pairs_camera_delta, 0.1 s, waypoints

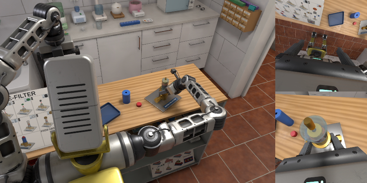R 165 -8 1255, -50 21 84, 69 -49 53, 58. L -277 -83 767, -1 73 69, 94 -23 26, 110. Base. Camera 931, 1 -73 -68

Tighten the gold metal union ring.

R: position x=+1 y=+1 z=+0 rotation rx=-0.1 ry=+11.0 rz=+10.3 grip=-6 | L: position x=+0 y=+0 z=+1 | base forward=+0 left=+0 turn_left=+0.0
